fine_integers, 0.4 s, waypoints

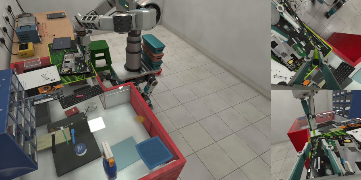R 521 111 898, 10 95 -30, 99 -10 3, 42. L 528 232 923, 1 0 -100, -46 89 0, 13. Camera 671 1339 1595, -33 -65 -68, -90 43 3
52063,11118,89804,-15038,-13938,-11340,4183,52758,23150,92299,-7347,30449,31,1326

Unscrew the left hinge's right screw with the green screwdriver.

52137,11101,89755,-15041,-13963,-11309,4182,52743,23284,91802,-21303,23118,-36,38
